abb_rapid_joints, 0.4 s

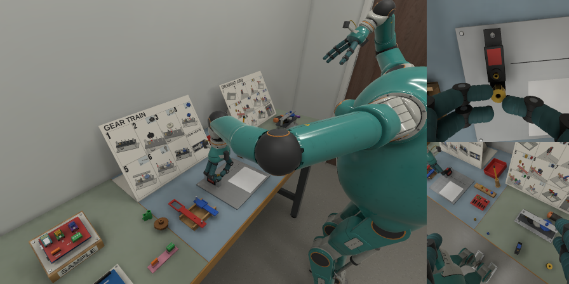R joints 66 91 13 136 -56 90 -48, 286 -199 407, 45 44 -78, 61 -79 -9, 126, tips 0 -75 146, 12 74 147, -12 74 147. L joints 59 84 -54 101 -92 80 -66, 439 403 52, -1 0 -100, -14 -99 0, 8, tips 0 13 129, 12 -13 131, -12 -11 128. Torso joints 467. Base. Camera 31 897 589, 57 -64 -51, -76 -65 -2
T_ROB_R: MoveAbsJ [65.7,91.4,12.6,136.3,-56.3,89.9,-48.0], vmax, fine, tool0;
T_ROB_R: g_MoveTo 126.1;
T_ROB_R: Set_thumb [0.0,-74.9,145.6];
T_ROB_R: Set_index [11.5,73.6,146.7];
T_ROB_R: Set_middle [-11.5,73.6,146.7];
T_ROB_L: MoveAbsJ [59.1,84.0,-54.3,101.4,-91.5,79.9,-66.4], vmax, fine, tool0;
T_ROB_L: g_MoveTo 8.0;
T_ROB_L: Set_thumb [0.0,13.0,129.5];
T_ROB_L: Set_index [11.5,-13.1,131.4];
T_ROB_L: Set_middle [-11.5,-11.1,128.1];
Set_torso [466.5];
Set_base [0.0,0.0,0.0];

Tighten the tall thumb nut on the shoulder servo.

T_ROB_R: MoveAbsJ [65.7,91.4,12.5,136.3,-56.4,89.9,-48.0], vmax, fine, tool0;
T_ROB_L: MoveAbsJ [60.2,84.0,-55.8,99.8,-91.1,79.1,-118.9], vmax, fine, tool0;
T_ROB_L: g_MoveTo 0.0;
T_ROB_L: Set_thumb [0.0,7.2,125.7];
T_ROB_L: Set_index [11.5,-4.4,126.8];
T_ROB_L: Set_middle [-11.5,-11.6,128.2];
